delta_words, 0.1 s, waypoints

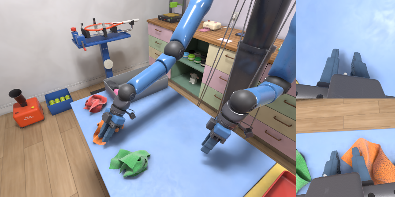R -214 568 458, -50 74 -44, -66 1 75, 24. L 207 541 379, -40 91 -13, 37 30 88, 26. Base. Camera 607, -2 62 79, 100 3 0

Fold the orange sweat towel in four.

R left 4 down 10 near 3 tipaway 0 L right 0 tipnear 1 B500500500
